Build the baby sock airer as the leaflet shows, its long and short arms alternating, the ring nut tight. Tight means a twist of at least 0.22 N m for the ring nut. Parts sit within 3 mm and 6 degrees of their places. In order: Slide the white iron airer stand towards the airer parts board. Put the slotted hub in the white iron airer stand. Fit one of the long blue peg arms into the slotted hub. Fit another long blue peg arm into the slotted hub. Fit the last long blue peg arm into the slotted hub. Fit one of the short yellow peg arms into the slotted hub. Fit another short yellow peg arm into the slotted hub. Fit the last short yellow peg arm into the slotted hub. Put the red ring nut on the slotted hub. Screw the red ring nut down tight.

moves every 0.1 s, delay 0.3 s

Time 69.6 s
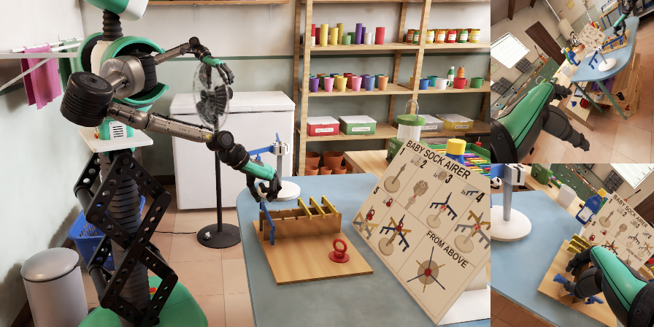C521 R510622501509599507598489517016t515531625i524562626m506562626r491540566l479539559e411543461 L466571691520597484425526561096t515512623i521394624m504394625r487393622l472396602e363556699

R501514499
R501509497
R501504496
hold
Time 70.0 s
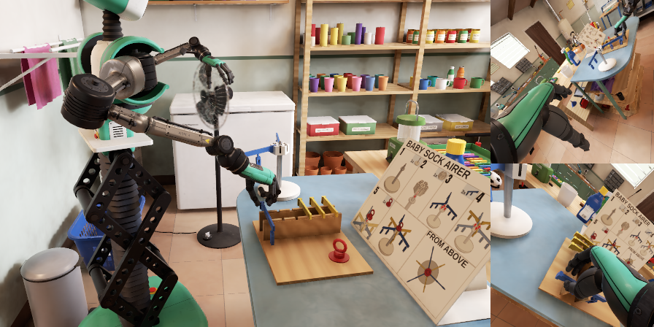C521 R510625501509599507598490518016t515531625i524562626m506562626r491540566l479539559e412545461 L466571691520597484425526561096t515512623i521394624m504394625r487393622l472396602e363556699

hold
Rt500501500i499498500m500498500
R500500498t500506500i499493500m500494500
hold
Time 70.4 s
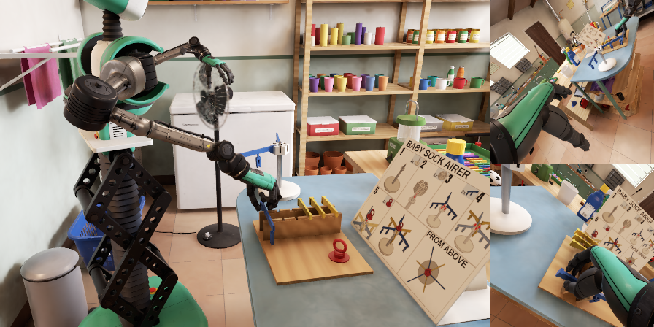C521 R510628500509599507598489518016t515531625i524562626m506562626r491540566l479539559e413545461 L466571691520597484425526561096t515512623i521394624m504394625r487393622l472396602e363556699

R500501498t500506500i500493499m500493499
Rt500505500i500493499m500493499
Rt500500499i500498499m500493499
Rt501505498i499497499m499498499
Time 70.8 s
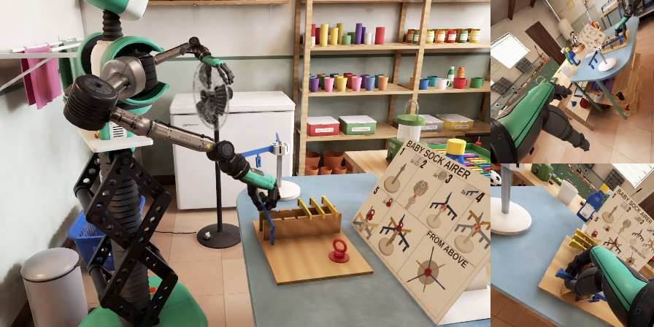C521 R510628500509599507598489518006t515536625i523556626m506558626r491540566l479539559e413545461 L466571691520597484425526561096t515512623i521394624m504394625r487393622l472396602e363556699

Rt501511496i499496498m499498498r499501498l500501498
Rt502515495i499494498m499496497r500500497l501500497
Rm500495497r500500497l501500497
Ri498493497r500500497l501500497
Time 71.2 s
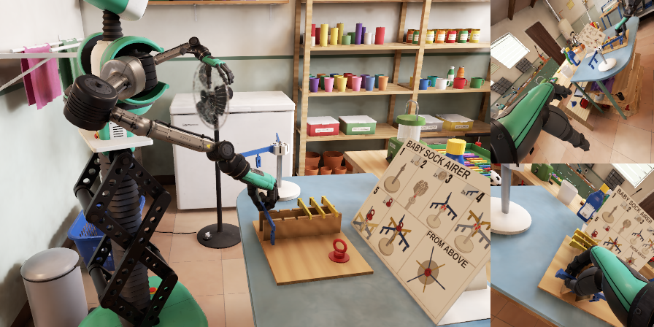C521 R510628500509599507598489518003t515536624i524554626m506555626r491540566l479539559e413545460 L466571691520597484425526561096t515512623i521394624m504394625r487393622l472396602e363556699

R500498499r500500497
R500490499t501511497i498494498r500500497l500500498
R500479500t501509497i499495498m499496498r500500497l500500498
R500464501l500500498e492481500
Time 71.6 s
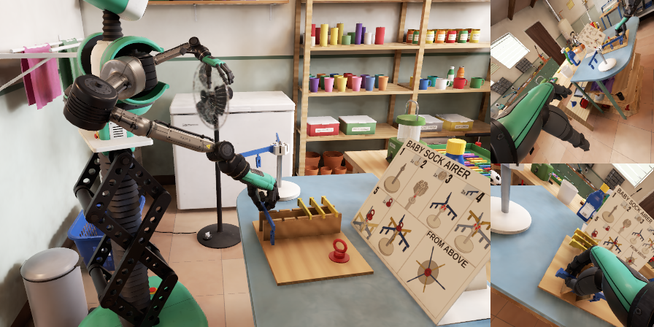C521 R510628499509599507598490517001t515538624i524554625m507555625r490540562l479539556e413545460 L466571691520597484425526561096t515512623i521394624m504394625r487393622l472396602e363556699

R500454502t501509497r500501498l500501498e490478501
R502447507500497500500e491477501
R506446515500494500500t501511497i499494498l500501499e500480501
R513450528500489500500t501512496i498493498m500495498r499501499l500501499e514487499
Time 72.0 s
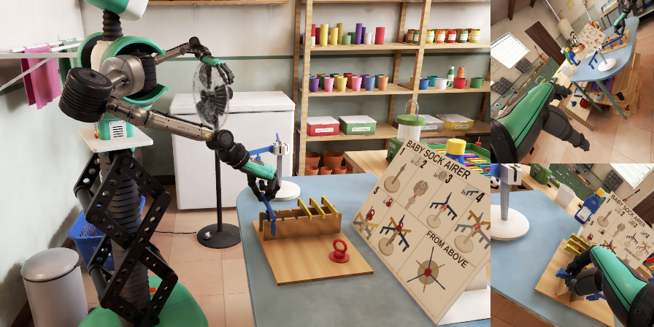C521 R510618499510599507598489517002t515538624i524554625m506555625r491540558l479540553e411540460 L466571691520597484425526561096t515512623i521394624m504394625r487393622l472396602e363556699

R518457540500485500500t502513496e529495498
R522463549500482500500t502511497i499494498r499501499l500501499e539502497
R523468552500480500500t501509497i499495498m499496498r500502499e546505499
R524474555501480500500e554507503
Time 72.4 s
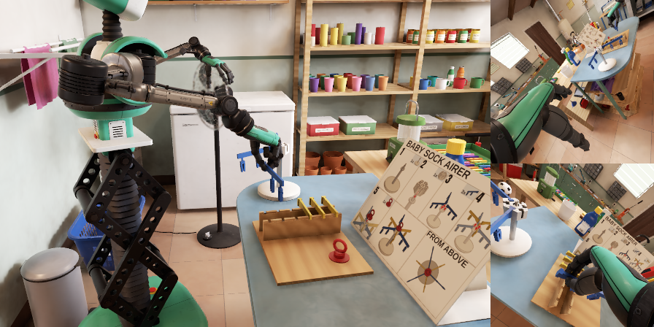C521 R514597507509599508596489528002t515538624i524554626m507555625r490541557l478541552e411532461 L466571691520597484425526561096t515512623i521394624m504394625r487393622l472396602e363556699

R524481556501479500500
R524488557500479500500
R524495556500479500500
R524500555501480500500t502511497i499494498m500495498
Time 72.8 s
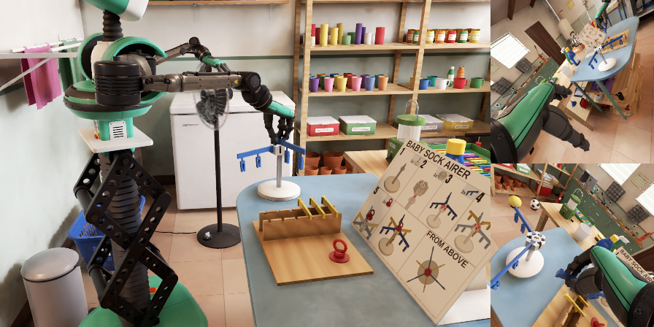C521 R523585529506599510585490552002t514538624i523554626m506555626r490543556l478542551e429534460 L466571691520597484425526561096t515512623i521394624m504394625r487393622l472396602e363557699

R522504550501481499500t502512496m500494497
R516515537500486499500t502513495i499493497
R509524522500492499500
R503526508
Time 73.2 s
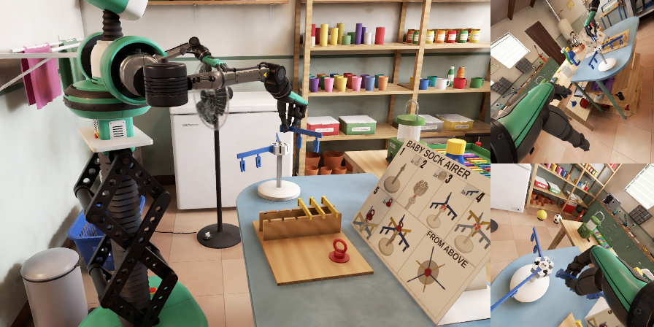C521 R533583552502599511565490575002t514538624i524554626m506555626r490543556l478542551e454536467 L466571691520597484425526561096t515512623i521394624m504394625r487393622l472396602e363556699

R501520501
R500511499t502511497i498495498m499495498
R500504499t502509497m500496498
hold
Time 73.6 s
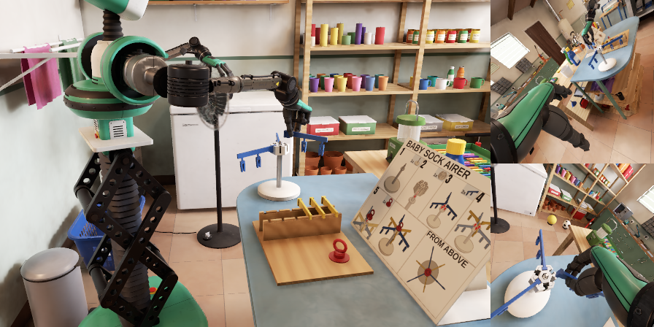C521 R536592560501599511557490582001t514538624i524553625m506555625r490543556l478542551e465538474 L466571691520597484425526561096t515512623i521394624m504394625r487393622l472396602e363556699

Rt502509497m500496498
hold
R499501500499499498500
R498502500497499497500
R498503500496499496500
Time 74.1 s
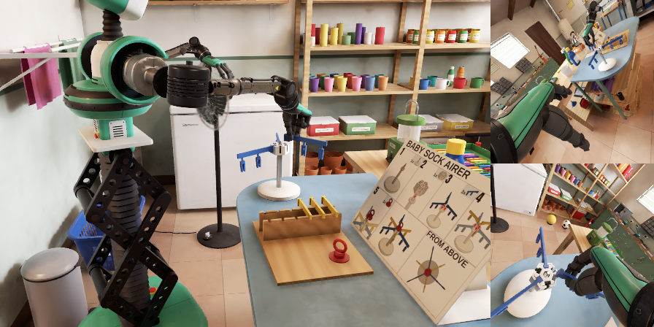C521 R536594560502599511557490581002t515538624i523554625m507555625r490543556l478542551e465538474 L466571691520597484425526561096t515512623i521394624m504394625r487393622l472396602e363556699

R499504499497500497500
R500506499
R500507500
R500507500
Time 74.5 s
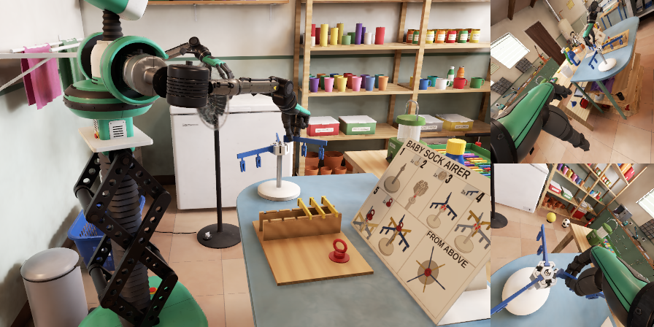C521 R536595560506600508556490582002t515538624i523554625m507555625r490543556l478542551e465538474 L466571691520597484425526561096t515512623i521394624m504394625r487393622l472396602e363556699

R500506500
hold
R499501500
hold
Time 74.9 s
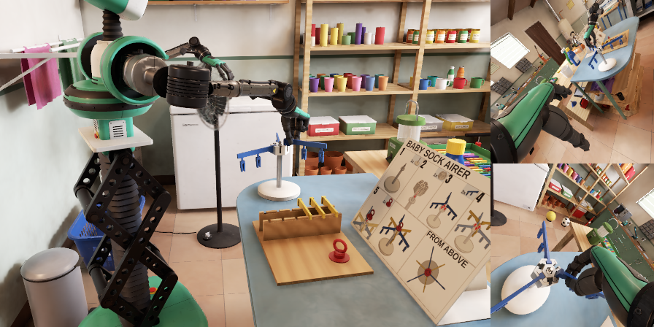C521 R536598560506600507556491582002t515538624i523554625m507555625r490543556l478542551e465538474 L466571691520597484425526561096t515512623i521394624m504394625r487393622l472396602e363556699

hold
R500501500
R500506500
R500511500
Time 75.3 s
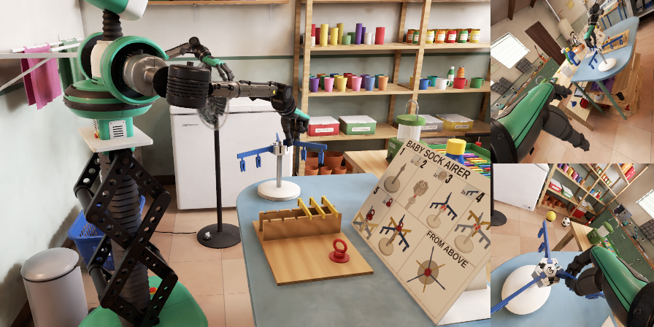C521 R536598560506600507556491582002t515538624i523554625m507555625r490543556l478542551e465538474 L466571691520597484425526561096t515512623i521394624m504394625r487393622l472396602e363556699

R501512500500498500500
R502510500500497499500
R502506500
hold
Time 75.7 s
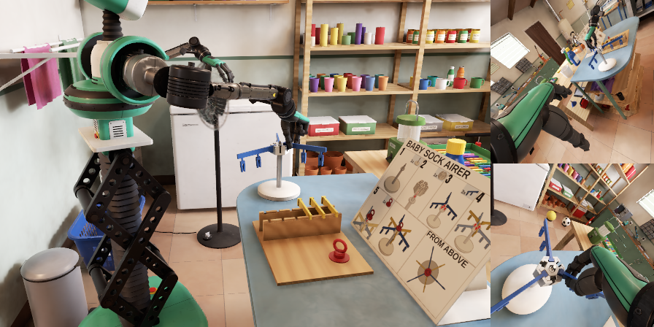C521 R536601560506600507556491583002t515538624i523554625m507555625r490543556l478542551e465539475 L466571691520597484425526561096t515512623i521394624m504394625r487393622l472396602e363556699

hold
Rt501511496m499495497
Rt501509497i499495498m499496498
Rt501510497
